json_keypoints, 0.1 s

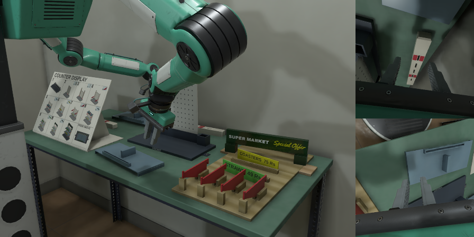R 265 -223 125, 9 41 -91, -2 91 41, 22. L 685 87 69, 7 -49 -87, 99 14 0, 53. Base. Camera -402 -935 478, 72 64 -29, 66 -75 -2
{"right": {"points": [255.0, -272.1, 234.4, 265.6, -242.2, 116.8, 264.9, -204.2, 133.7]}, "left": {"points": [676.9, 146.4, 173.2, 721.1, 92.4, 69.0, 648.7, 82.4, 69.0]}, "base": [0.0, 0.0, 0.000]}

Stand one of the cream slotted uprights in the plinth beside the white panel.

{"right": {"points": [254.8, -272.1, 234.4, 265.4, -242.2, 116.8, 264.7, -204.3, 133.7]}, "left": {"points": [681.8, 162.8, 156.4, 726.7, 108.9, 52.4, 654.4, 98.6, 52.2]}}
